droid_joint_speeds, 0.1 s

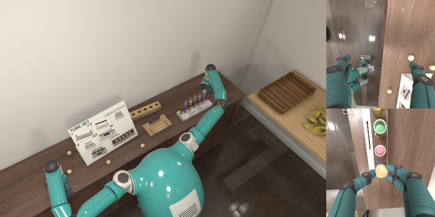R joints 95 109 -61 60 102 -100 -21, 426 -672 968, 3 0 -100, 100 0 3, 17, tips 0 -17 145, 12 19 146, -12 15 147. L joints 122 136 -78 118 -69 102 13, 298 502 976, 0 -1 -100, 100 1 0, 126, tips 0 75 145, 12 -74 147, -12 -74 147. Torso joints 357. Base. Camera -480 374 2382, 52 -37 -77, -56 -83 2

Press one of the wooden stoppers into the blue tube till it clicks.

[-0.06, 0.01, -0.04, 0.02, 0.06, 0.09, 0.00, 0.98, 0.000, 0.000, 0.000, 0.000, 0.000, 0.000, 0.000, 0.000, 0.000, 0.00, -0.01, 0.01, 0.00, 0.00, 0.00, 0.02, 0.00, 0.000, 0.000, 0.000, 0.000, 0.000, 0.000, 0.000, 0.000, 0.000, 0.000, 0.000, 0.000, 0.00]
